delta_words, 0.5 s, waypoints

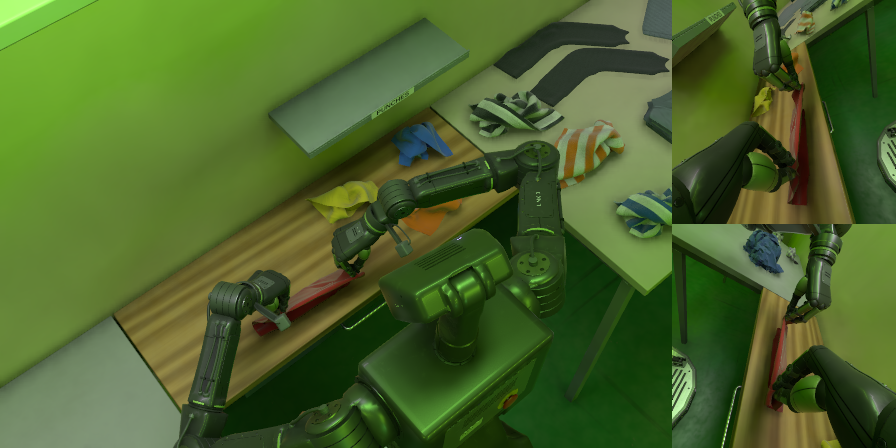R -39 1520 888, 1 100 -1, -96 0 -28, 0, tips 15 42 125, 23 50 126, 6 46 125, -11 43 56, -22 42 51. L -198 1518 795, 0 100 1, -50 0 -86, 0, tips 15 -37 125, 24 -49 125, 7 -49 126, -10 -43 56, -22 -42 51. Base. Camera 2433, -4 83 55, 100 5 0

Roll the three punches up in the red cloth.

R right 4 down 9 near 6t503525489i497488495m498491495r500500500l500500500 L right 13 down 15 near 16 tipaway 0t502480493i498507497m498510495r500500500l500500500 B500500500
